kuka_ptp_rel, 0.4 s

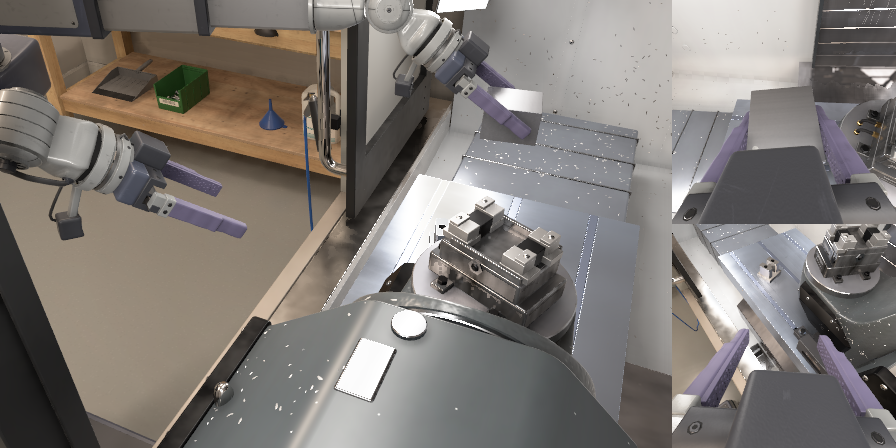R joints -14 4 11 35 -52 -49, 572 70 274, 49 58 -64, 76 -64 0, 80. L joints 18 128 119 13 -36 -16, 859 400 290, 81 12 -57, 15 -99 0, 63. Torso joints 918. Camera 943 -435 735, -32 71 -62, 92 40 0

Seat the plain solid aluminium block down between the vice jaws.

L: PTP_REL {A1 -4.43, A2 3.2, A3 3.4, A4 13.11, A5 -4.12, A6 -16.85}
L: GRIP(53.4)
